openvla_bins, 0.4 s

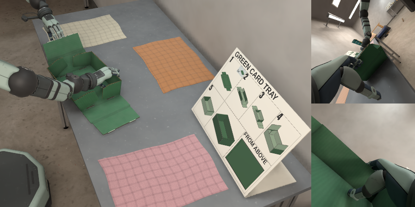R -187 -99 1493, 32 28 90, 68 -73 -1, 58, tips 15 0 104, 18 88 105, 4 53 101, -11 60 101. L -442 -277 1590, 25 90 35, -53 -17 83, 81, tips 13 10 103, 18 -89 104, 3 -89 105, -11 -90 102. Base. Camera 982, 2 -73 -68

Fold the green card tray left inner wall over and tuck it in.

128 128 128 128 128 128 195 128 128 128 128 128 128 128 128 128 128 128 128 147 138 101 128 127 129 255 128 128 128 128 128 128 128 127 128 128 128 128 128 128 128
